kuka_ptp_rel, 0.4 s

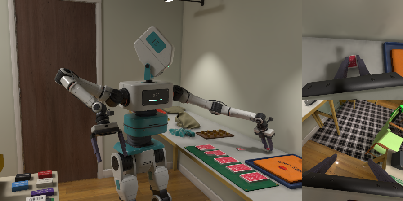R joints 31 120 -50 137 -110 32 46, 383 -419 165, 57 0 -82, 0 -100 -1, 128. L joints 51 56 -41 44 -144 75 73, 481 741 30, 1 50 -86, 100 -2 0, 32. Torso joints 386. Base. Camera 1537 -1007 664, -81 56 -17, 57 82 2

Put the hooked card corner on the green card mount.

R: PTP_REL {A1 -0.07, A2 -0.15, A3 0.16, A4 -0.04, A5 -0.01, A6 0.18, A7 0.05}
L: PTP_REL {A1 -7.94, A2 8.91, A3 2.07, A4 26.84, A5 4.99, A6 12.23, A7 11.35}
L: GRIP(0.0)
